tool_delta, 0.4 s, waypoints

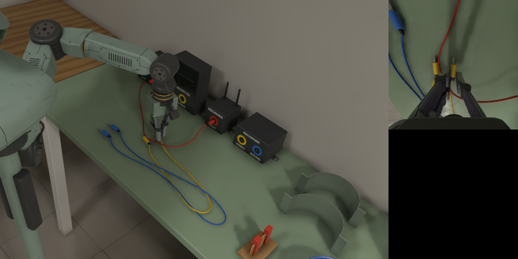R -11 880 985, 0 100 0, 84 0 54, 11. Base. Camera 915, 8 65 75, 99 -12 0

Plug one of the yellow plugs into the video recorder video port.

R460531456500500536489 B500500500
